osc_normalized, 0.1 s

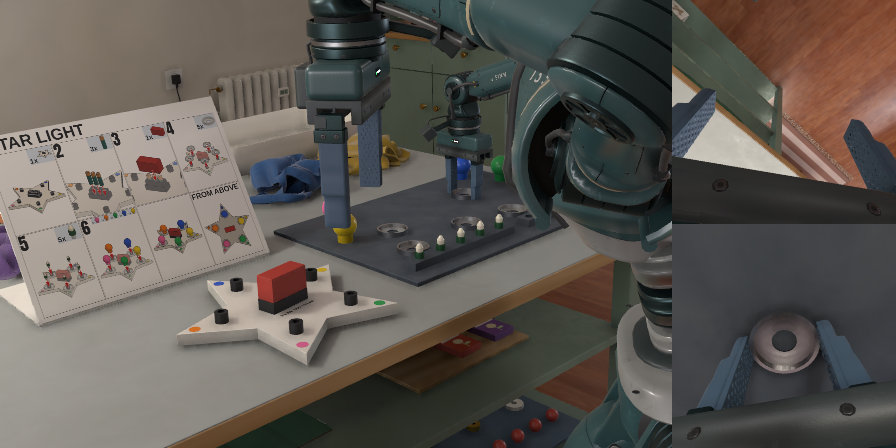R 310 -708 21, 0 0 -100, 81 -58 0, 54. L 268 318 329, 0 0 -100, 0 100 0, 110. Base. Camera 71 1070 562, 26 -91 -32, -96 -26 -5

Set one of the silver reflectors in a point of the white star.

[0.000, 0.000, 0.034, 0.000, 0.000, 0.000, 0.19, 0.000, 0.000, 0.000, 0.000, 0.000, 0.000, -1.00, 0.000, 0.000, 0.000]
